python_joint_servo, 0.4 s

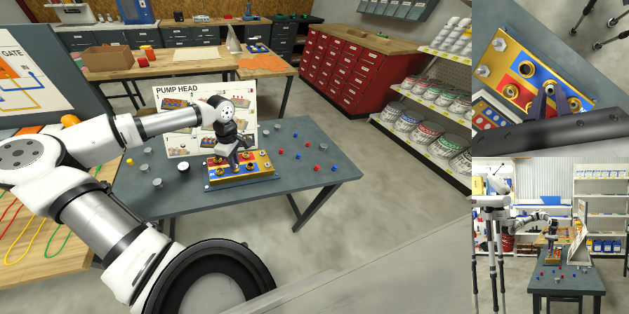R joints -48 107 87 122 64 78 -117, 602 -134 87, -13 -14 -98, -71 70 -1, 17. Torso joints 601. Base. Head -18 48. Camera 245 -24 541, 64 -21 -74, -31 -95 0
arm.servo_j([-0.835, 1.859, 1.520, 2.127, 1.125, 1.365, -2.045])
arm.gripper.move(0.017)
torso.move(0.601)
base.move(0.000, 0.000, 0.000)
head.move(-0.312, 0.836)

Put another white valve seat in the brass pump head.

arm.servo_j([-0.835, 1.857, 1.525, 2.128, 1.130, 1.361, -2.046])
arm.gripper.move(0.034)
